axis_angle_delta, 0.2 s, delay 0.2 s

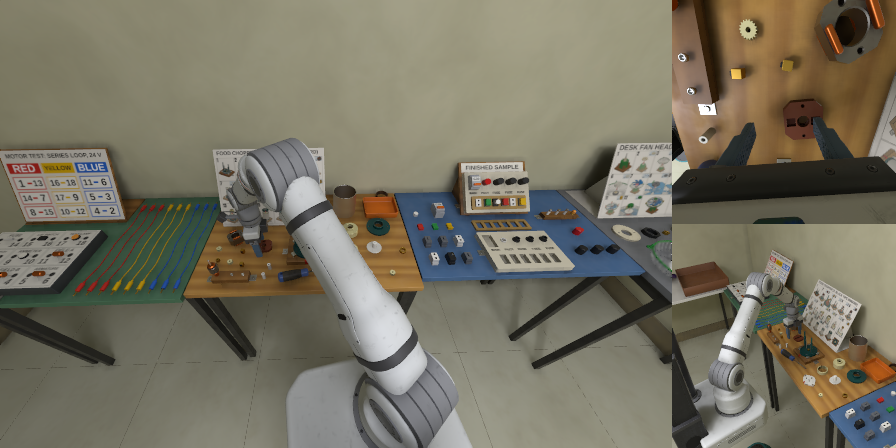R 605 283 43, 0 0 -100, 100 -7 0, 70. Base. Camera 3 133 710, 69 -15 -71, -21 -98 0

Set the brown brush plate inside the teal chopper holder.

position: 2.6 -0.6 -2.3; rotation: 1.00 -0.05 -0.07 0.5
base: 0.0 0.0 0.0
